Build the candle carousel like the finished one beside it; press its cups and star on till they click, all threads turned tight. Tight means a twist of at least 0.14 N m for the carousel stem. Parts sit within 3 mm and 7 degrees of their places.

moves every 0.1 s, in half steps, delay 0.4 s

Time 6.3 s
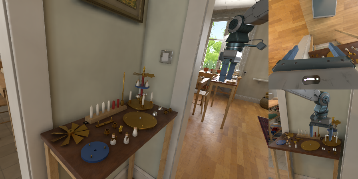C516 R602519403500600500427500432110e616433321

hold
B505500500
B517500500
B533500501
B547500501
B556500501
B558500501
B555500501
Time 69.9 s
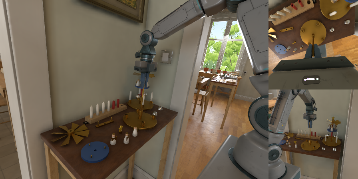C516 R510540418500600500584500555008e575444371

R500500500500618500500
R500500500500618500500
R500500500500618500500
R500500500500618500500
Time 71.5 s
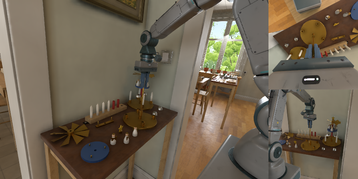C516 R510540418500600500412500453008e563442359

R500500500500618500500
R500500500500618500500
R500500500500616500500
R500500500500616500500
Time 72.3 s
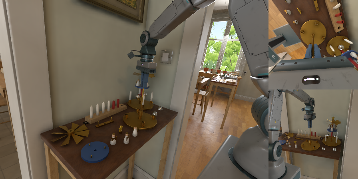C516 R510540418500600500460500592008e557443354

R502500499500602500500
R502500499500582500500
R502500499500548500500
R500500500500520500500
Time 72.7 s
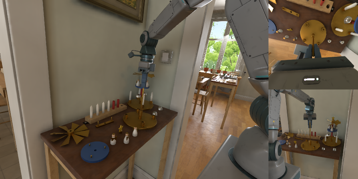C516 R510540419500600500541500591008e552444350

hold
hold
R500500500500500500513
hold
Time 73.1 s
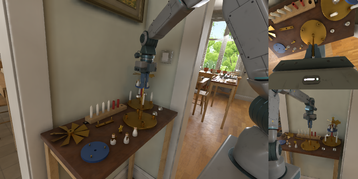C516 R510540418500600500578500562008e549445348

hold
hold
R502500499500498500520
R502504499496488498500
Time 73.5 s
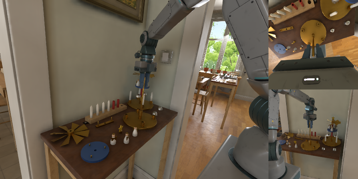C516 R510540418500600500579500561020e548445348

R501508497493474493500
R501512497488462486500
R501514494486452483500
R505516497485446481500
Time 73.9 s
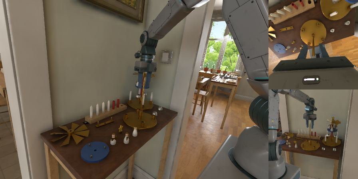C516 R510540418500600500578500562040e549445348

R505516497486444480500
R503516498490446478500
R503514498491446477500
R503514501493446476500
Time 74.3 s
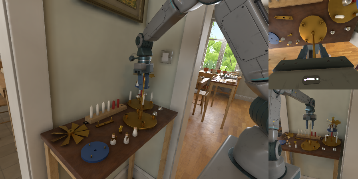C516 R511542417511599493557500582040e545448351

R505514504498446475500
R504514502500446476500
R504514502500446476500
R503514505503446476500
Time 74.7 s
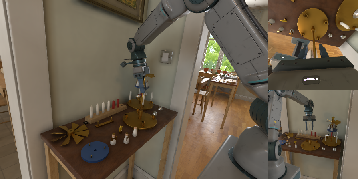C516 R512545417529596493522500598040e540453354

R501514509506446477500
R499520506509446477500
R499534506510450479500
R499572506507466486500
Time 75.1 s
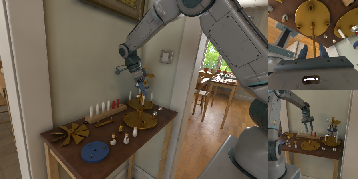C516 R512549418545589507483500599040e535456352

R499606503504482492500
R499612503
R500594500
R500566500
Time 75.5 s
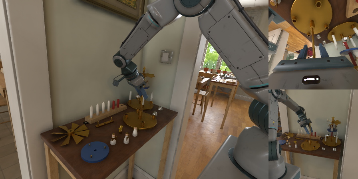C516 R512554419551580530449500586040e531458346

R502546499
R500522500
R500508500501500502460
hold
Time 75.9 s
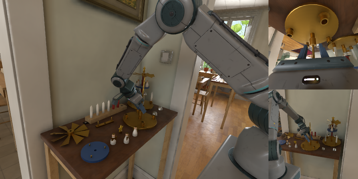C516 R512575419552579534445500584040e521469347

R500500500500500500500
R500498500
R500498500500502500500
R502500499500510500500
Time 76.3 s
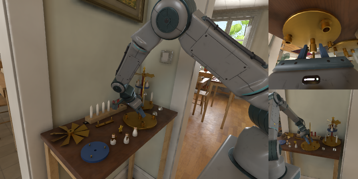C516 R512579420551579534446499584026e519472348

R502502499500522500500
R501502497500536500500
R502502496500546500500
R502502496500552500500
